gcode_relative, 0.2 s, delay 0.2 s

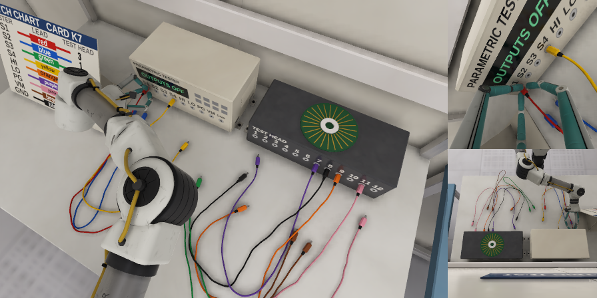R 754 209 60, 79 8 -60, -60 -6 -80, 12, tips 0 -4 196, 11 10 198, -17 7 199. Base. Camera 386 -288 724, 40 21 -89, 47 -88 0

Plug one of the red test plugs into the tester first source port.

G91 G1 X-10.0 Y-4.3 Z13.1 A0.0 B0.0 C0.0 S25.1
M100 (thumb) 0.0 -13.0 1.5
M100 (index) 6.9 1.7 0.0
M100 (middle) -5.4 4.6 0.1
